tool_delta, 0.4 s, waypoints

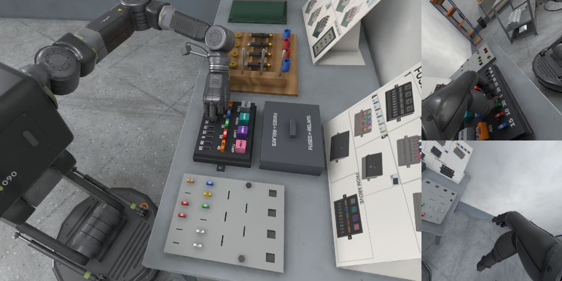R -285 333 26, 0 100 0, 90 0 -43, 96, tips 15 -12 123, 21 106 124, 4 106 125, -13 107 122, -28 104 102. L -32 618 553, 0 100 -8, 18 8 98, 0, tips 15 -39 123, 24 -53 125, 7 -53 123, -10 -43 56, -22 -42 51. Base. Camera 655, -5 81 59, 100 6 0

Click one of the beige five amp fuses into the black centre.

R501501500 L501500504499501499501t502485494i498508497m499507497r500500500l501500501 B500500500
